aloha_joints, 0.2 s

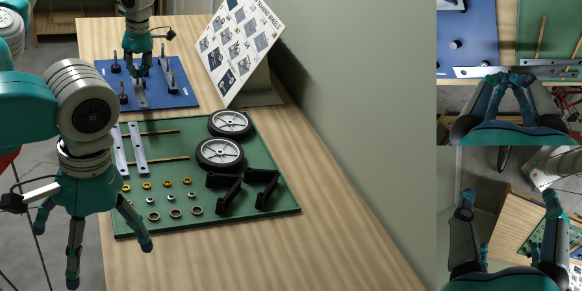R joints 134 57 -115 89 -46 83 130, 460 -210 1174, -1 0 -100, -7 100 0, 126, tips 0 -73 123, 72 0 123, 0 72 123, -72 0 123. L joints 74 120 -79 125 -75 76 2, 284 500 1006, 0 0 -100, 95 -32 0, 2, tips 0 7 123, 6 0 123, 0 -9 123, -9 0 124. Torso joints 442. Base. Camera 666 -617 1677, -10 79 -61, 98 19 9
[1.288, 2.095, -1.386, 2.187, -1.303, 1.330, 0.032, 0.02, 0.000, 0.007, 0.123, 0.006, 0.000, 0.123, 0.000, -0.009, 0.123, -0.009, 0.000, 0.124, 2.346, 0.996, -2.014, 1.560, -0.801, 1.456, 2.264, 1.00, 0.000, -0.073, 0.123, 0.072, 0.000, 0.123, 0.000, 0.072, 0.123, -0.072, 0.000, 0.123, 0.442, 0.000, 0.000, 0.000]

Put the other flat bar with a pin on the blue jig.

[1.323, 2.228, -1.497, 2.146, -1.293, 1.314, -0.159, 0.00, 0.000, -0.004, 0.117, -0.012, -0.002, 0.111, -0.001, 0.006, 0.114, 0.010, -0.002, 0.112, 2.345, 0.996, -2.015, 1.560, -0.801, 1.455, 2.264, 1.00, 0.000, -0.073, 0.123, 0.072, 0.000, 0.123, 0.000, 0.072, 0.123, -0.072, 0.000, 0.123, 0.442, 0.000, 0.000, 0.000]
